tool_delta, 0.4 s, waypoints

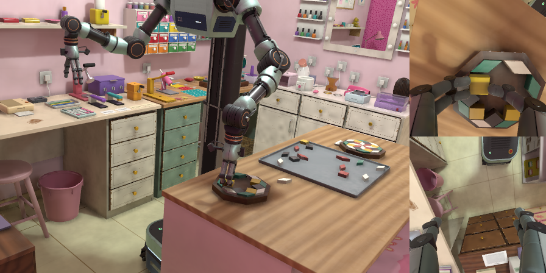R -566 387 1757, 0 100 0, 62 0 -78, 126, tips 0 -75 146, 12 74 147, -12 74 147. L 129 584 1218, 0 100 0, 30 0 95, 26, tips 0 24 130, 12 -19 131, -12 -19 131. Base. Camera 629, 3 33 94, 100 -8 0

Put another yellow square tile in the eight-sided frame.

R500500500500500500500t500500500i500500500m500500500 L501499512500500501486t500491496i500508497m500507497 B500500500
